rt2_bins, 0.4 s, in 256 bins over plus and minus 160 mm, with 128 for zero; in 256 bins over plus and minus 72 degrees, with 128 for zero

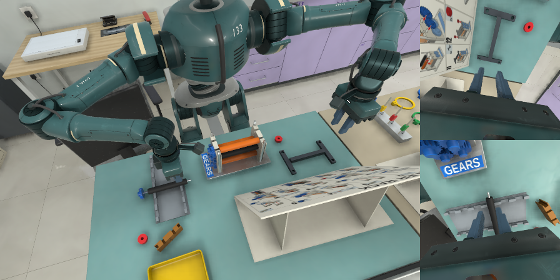R 351 -232 81, 0 0 -100, 100 -6 0, 27. L 411 280 156, 0 0 -100, -100 7 0, 27. Base. Camera 690 -193 661, -59 14 -80, 32 95 -7

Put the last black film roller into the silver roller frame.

0 128 113 117 128 128 127 193 128 128 128 128 128 128 192 128 128 128
